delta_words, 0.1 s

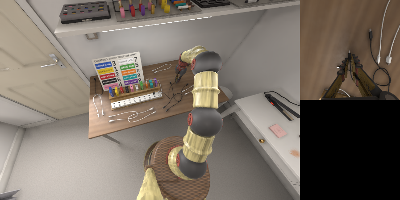R 274 780 686, 0 100 0, 59 0 -81, 9. Base. Camera 828, 0 86 51, 100 0 0

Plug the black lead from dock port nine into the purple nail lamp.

R left 11 up 10 near 14 tipnear 1 cw 18 close 9
